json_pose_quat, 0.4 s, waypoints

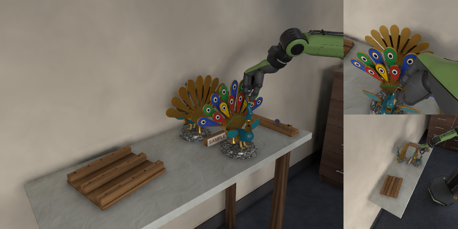R 396 -303 1008, 19 19 -96, 67 -74 -1, 0, tips 15 39 124, 16 57 125, 7 45 64, -10 42 56. Base. Camera 482 633 1317, 19 -91 -37, -98 -18 -6
{"arm": {"position": [0.396, -0.303, 1.008], "rotation": [0.055, -0.925, -0.356, -0.124], "gripper": 0.000, "thumb": [0.015, 0.039, 0.124], "index": [0.016, 0.057, 0.125], "middle": [0.007, 0.045, 0.064], "ring": [-0.010, 0.042, 0.056]}, "base": [0.000, 0.000, 0.000]}

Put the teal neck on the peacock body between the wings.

{"arm": {"position": [0.396, -0.304, 0.999], "rotation": [0.060, -0.925, -0.354, -0.125], "gripper": 0.001, "thumb": [0.016, 0.053, 0.119], "index": [0.018, 0.045, 0.120], "middle": [0.007, 0.045, 0.063]}}
